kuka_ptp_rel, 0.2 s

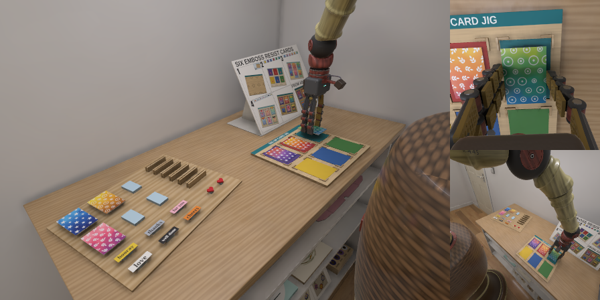R joints 42 46 38 58 1 38 -40, 535 -450 52, 0 1 -100, -5 -100 -1, 59. Torso joints 409. Base. Camera 119 435 489, 61 -62 -49, -73 -68 -5

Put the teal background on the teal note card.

PTP_REL {A1 0.09, A2 -0.48, A3 1.56, A4 -1.44, A5 -0.33, A6 0.42, A7 0.20}
GRIP(55.7)
